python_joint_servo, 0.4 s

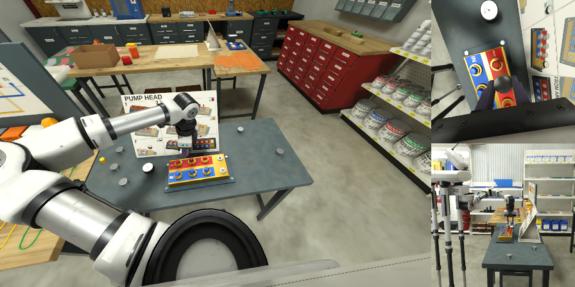R joints -69 106 90 126 84 89 33, 625 76 128, 1 19 -98, 100 1 1, 33. Torso joints 668. Base. Head -7 50. Camera 247 -9 606, 64 -8 -76, -12 -99 0
arm.servo_j([-1.209, 1.848, 1.569, 2.208, 1.459, 1.561, 0.574])
arm.gripper.move(0.033)
torso.move(0.668)
base.move(0.000, 0.000, 0.000)
head.move(-0.123, 0.866)

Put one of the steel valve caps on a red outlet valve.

arm.servo_j([-1.306, 1.832, 1.602, 2.237, 1.511, 1.538, 0.641])
arm.gripper.move(0.022)
